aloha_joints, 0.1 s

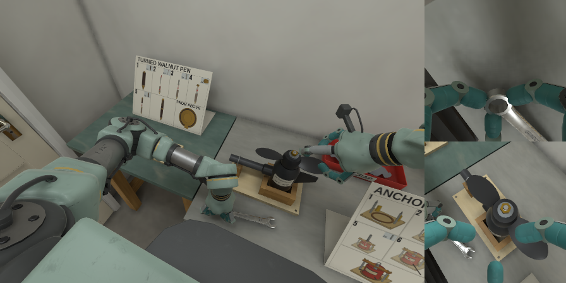R joints 116 41 -124 125 -118 38 -30, 485 -78 296, 35 50 -79, 48 -82 -31, 46, tips 0 -31 133, 27 16 132, -27 16 133. L joints 60 34 -97 120 -155 99 66, 345 122 24, 0 0 -100, 99 11 0, 21, tips 0 22 132, 15 -9 130, -13 -10 130. Torso joints 475. Base. Head 25 48. Camera 98 33 689, 60 28 -75, 42 -91 0
[1.040, 0.591, -1.698, 2.087, -2.703, 1.729, 1.151, 0.15, 0.000, 0.022, 0.132, 0.015, -0.009, 0.130, -0.013, -0.010, 0.130, 2.031, 0.719, -2.171, 2.189, -2.055, 0.655, -0.523, 0.33, 0.000, -0.031, 0.133, 0.027, 0.016, 0.132, -0.027, 0.016, 0.133, 0.475, 0.000, 0.000, 0.000, 0.437, 0.838]

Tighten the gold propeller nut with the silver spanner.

[1.162, 0.609, -1.649, 2.217, -2.616, 1.849, 1.160, 0.04, 0.000, 0.008, 0.123, 0.000, 0.001, 0.118, -0.001, 0.001, 0.120, 2.031, 0.719, -2.171, 2.189, -2.056, 0.656, -0.522, 0.33, 0.000, -0.031, 0.133, 0.027, 0.016, 0.132, -0.027, 0.016, 0.133, 0.475, 0.000, 0.000, 0.000, 0.435, 0.838]
